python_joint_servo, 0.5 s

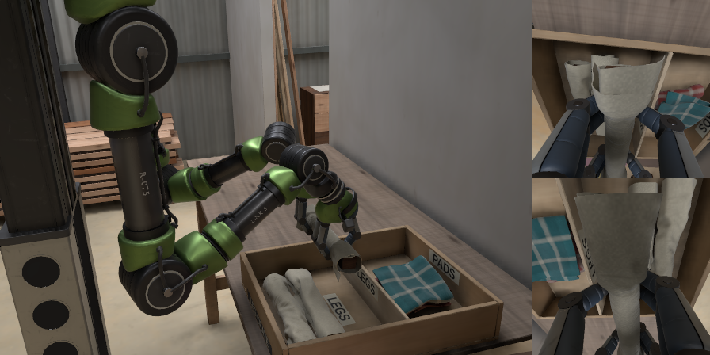R joints -18 -6 125 -8 -77 -161, 460 -103 155, 4 10 -99, -100 0 -4, 1, tips 0 -10 143, 12 7 145, -12 10 145. L joints -32 -1 120 -17 -80 -149, 457 10 155, 3 -10 -99, 100 -1 3, 0, tips 0 10 143, 12 -4 145, -12 -5 145. Torso joints 727. Base. Camera 91 -975 685, 23 91 -35, 96 -26 -4
right.servo_j([-0.310, -0.110, 2.187, -0.133, -1.347, -2.819])
right.gripper.move(0.001)
right.move_thumb(0.000, -0.010, 0.143)
right.move_index(0.012, 0.007, 0.145)
right.move_middle(-0.012, 0.010, 0.145)
left.servo_j([-0.564, -0.013, 2.087, -0.298, -1.392, -2.601])
left.gripper.move(0.000)
left.move_thumb(0.000, 0.010, 0.143)
left.move_index(0.012, -0.004, 0.145)
left.move_middle(-0.012, -0.005, 0.145)
torso.move(0.727)
base.move(0.000, 0.000, 0.000)

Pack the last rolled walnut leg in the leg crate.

right.gripper.move(0.000)
right.move_thumb(0.000, -0.006, 0.141)
right.move_index(0.012, 0.004, 0.143)
right.move_middle(-0.012, 0.005, 0.143)
left.move_thumb(0.000, 0.005, 0.141)
left.move_index(0.012, 0.000, 0.143)
left.move_middle(-0.012, -0.001, 0.143)
base.move(0.000, -0.017, 0.000)
